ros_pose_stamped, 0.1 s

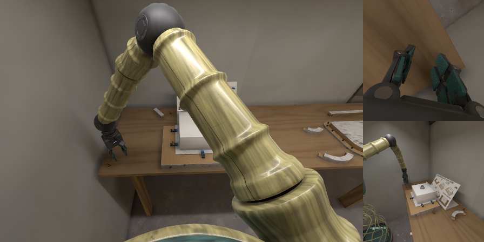R 725 126 925, 0 0 -100, -36 93 -1, 44. Base. Head -19 41. Camera 130 -27 1609, 71 -24 -66, -32 -95 0
pose: {position: {x: 0.7254, y: 0.1260, z: 0.9247}, orientation: {x: -0.182, y: 0.983, z: -0.003, w: 0.001}}
gripper: {position: 0.0440}
base: {forward: 0.0000, left: 0.0000, turn_left: 0.000}
head: {pan: -0.329, tilt: 0.720}

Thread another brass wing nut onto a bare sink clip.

pose: {position: {x: 0.7260, y: 0.1722, z: 0.9079}, orientation: {x: -0.369, y: 0.930, z: -0.003, w: 0.001}}
